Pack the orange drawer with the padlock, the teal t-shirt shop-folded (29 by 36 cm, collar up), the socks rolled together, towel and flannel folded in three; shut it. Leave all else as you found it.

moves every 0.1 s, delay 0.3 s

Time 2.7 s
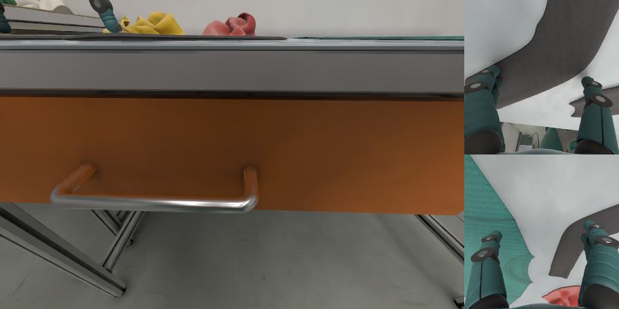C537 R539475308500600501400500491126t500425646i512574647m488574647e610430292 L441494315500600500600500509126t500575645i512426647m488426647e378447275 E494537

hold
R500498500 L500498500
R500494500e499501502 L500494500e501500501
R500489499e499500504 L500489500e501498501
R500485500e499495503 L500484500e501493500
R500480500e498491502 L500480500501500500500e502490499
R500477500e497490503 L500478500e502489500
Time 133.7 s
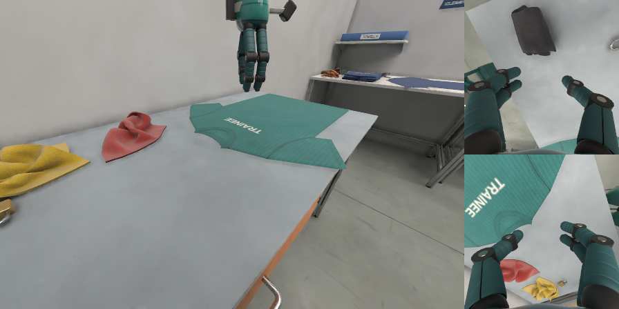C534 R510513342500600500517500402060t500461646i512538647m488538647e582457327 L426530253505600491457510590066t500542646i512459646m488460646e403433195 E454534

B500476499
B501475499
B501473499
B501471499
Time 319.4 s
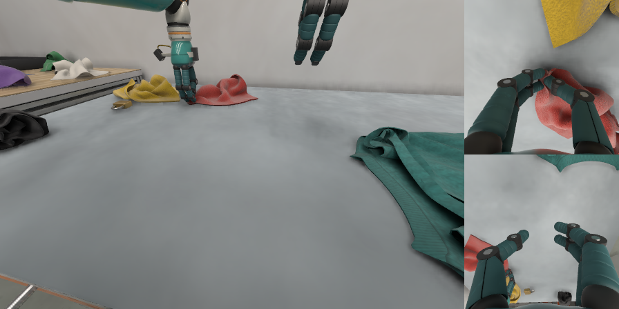C535 R530501318500600500481500402040t500471645i512528646m488528646e590451276 L467533374500600500520500598000t500512644i512498646m488498645e426473311 E514535

L497493491
L496495489
L497496489
L498497491
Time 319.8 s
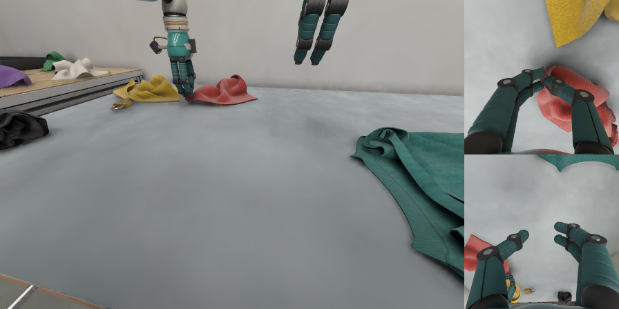C535 R530501318500600500481500402040t500471645i512528646m488528646e590451276 L466529371500600500520500598000t500512644i512498646m488498645e421471311 E514535

L499498493
L499500496
hold
hold
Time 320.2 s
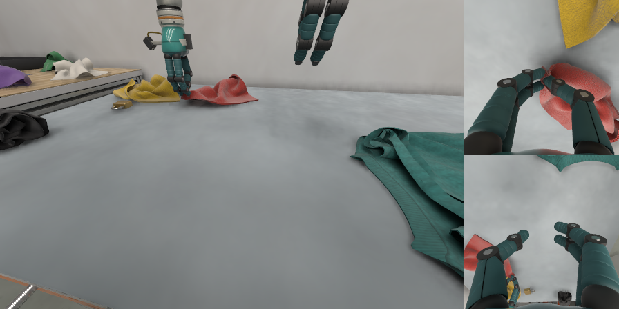C535 R530501318500600500481500402040t500471645i512528646m488528646e590451276 L465527367501600500520500598000t500512644i512498646m488498645e417471309 E514535

hold
L500500500500500501500
hold
Le501505500
Le502510499
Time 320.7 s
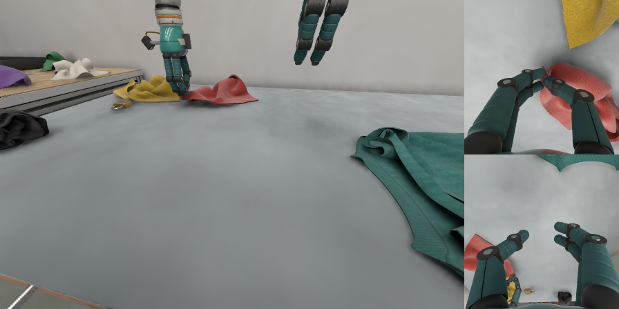C535 R530501318500600500481500402040t500471645i512528646m488528646e590451276 L465528367501600500520500598000t500512644i512498646m488498645e416471309 E514535

Le503511499
L501499498
L502501492
L504500485
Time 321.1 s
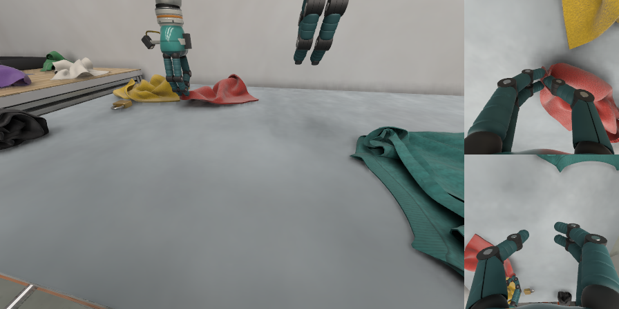C535 R530501318500600500481500402040t500471645i512528646m488528646e590451276 L465527367500600500520500598000t500512644i512498646m488498645e417474309 E514535

L506501479
L506501475
L506500472
L505500471
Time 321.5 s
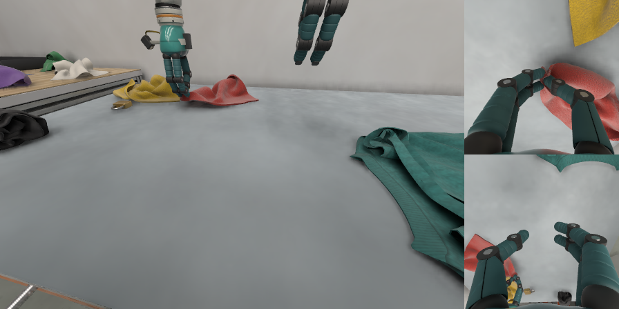C535 R530501318500600500481500402040t500471645i512528646m488528646e590451276 L467528361500600500520500598000t500512644i512498646m488498645e414475308 E514535

L505500470
L503501471
L502501471
L500501472
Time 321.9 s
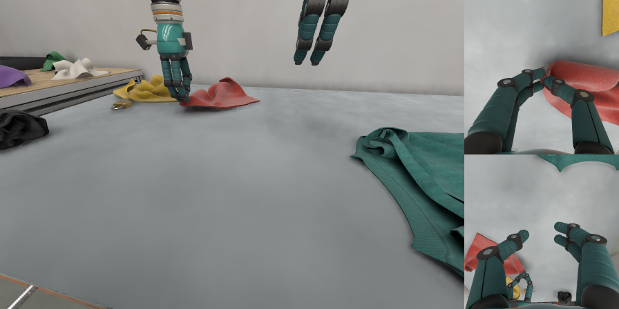C535 R530501318500600500481500402040t500471645i512528646m488528646e590451276 L469528350500600500520500598000t500512644i512498646m488498645e408477305 E514535

L499500472
L498500472
L496501472
L495501473
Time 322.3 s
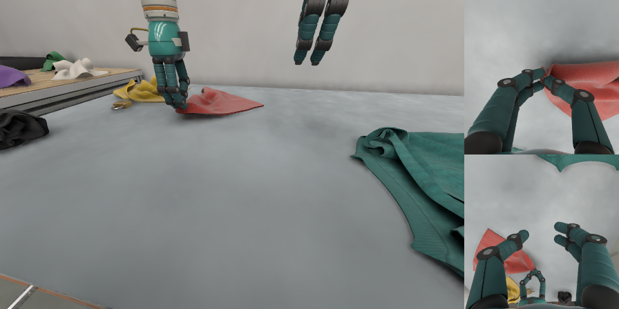C535 R530501318500600500481500402040t500471645i512528646m488528646e590451276 L470528337500600500520500598000t500512644i512498646m488498645e402478302 E514535

L494501473500500501500
L493500473
L492500473
L490501474
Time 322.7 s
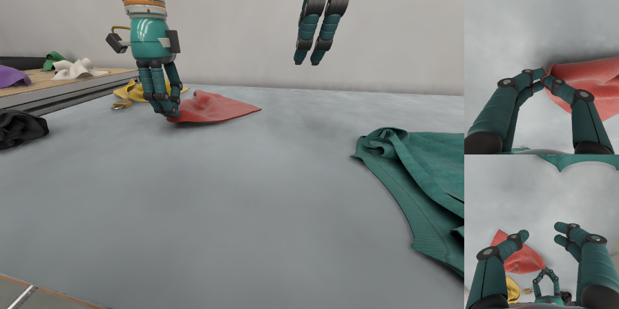C535 R530501318500600500481500402040t500471645i512528646m488528646e590451276 L468528325500600500520500598000t500512644i512498646m488498645e397478298 E514535

L489501474
L488501474e484491489
L487500474
L485501474
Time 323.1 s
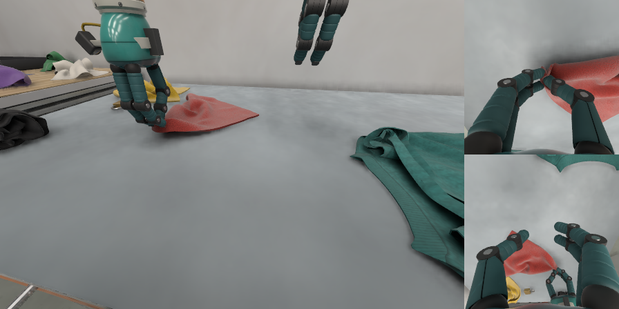C535 R530501318500600500481500402040t500471645i512528646m488528646e590451276 L463528311500600500520500598000t500512644i512498646m488498645e390476294 E514535

L484501474
L484501475e483493483
L484500478e483492482
L491500482500503501500e492514488
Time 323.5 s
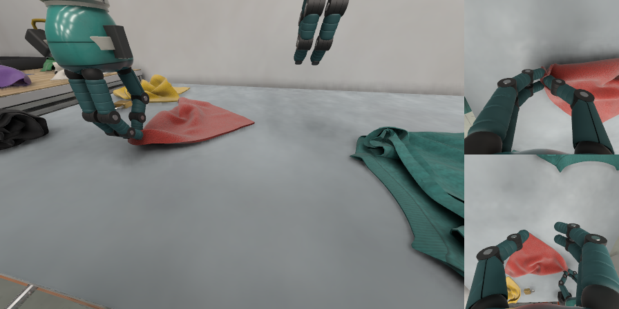C535 R530501318500600500481500402040t500471645i512528646m488528646e590451276 L457528300500600500519500598000t500512644i512498646m488498645e382471288 E514535

L499500489501505501500e506559490
L494501494500501500500e515591479
L487501496499496500500e513571475
L491501497499496501500e507531487
